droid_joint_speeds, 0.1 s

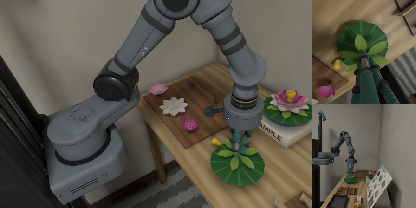R joints -20 59 35 116 -8 34 -51, 470 -157 101, 0 1 -100, 4 -100 -1, 16. Torso joints 750. Base. Camera 107 -494 699, 27 73 -62, 88 -45 -15

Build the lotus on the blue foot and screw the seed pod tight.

[-0.01, 0.01, 0.06, 0.00, 0.02, -0.07, 0.01, 0.88, 0.000, 0.000, 0.000, 0.00]
